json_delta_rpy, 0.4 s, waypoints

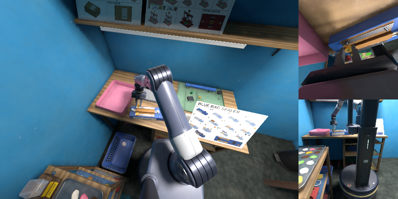R 409 364 882, -44 -2 -90, 4 -100 0, 23. Base. Head 14 56. Camera 10 172 1605, 54 13 -83, 24 -97 0

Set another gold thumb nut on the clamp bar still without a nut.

{"arm": {"position": {"x": 0.1, "y": 0.0, "z": -1.8}, "grip": 0.00}, "base": {"forward": -0.2, "left": 0.0, "turn_left": 0.0}}
